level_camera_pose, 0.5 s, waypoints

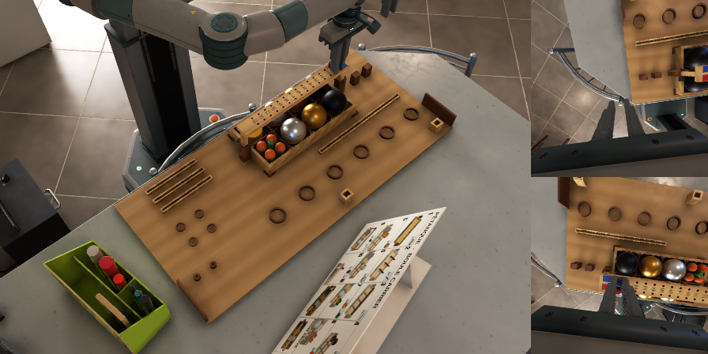R 197 1112 1049, 0 100 0, -77 0 -64, 13. L 359 1093 1253, 0 100 0, -76 0 -65, 21. Base. Camera 2181, 0 85 53, 100 0 0
R549778512500600500423500436013 L590773563500600500424500435021 B500500500

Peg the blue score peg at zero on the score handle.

R549781512500600500423501436000 L590773563500600499424500435021
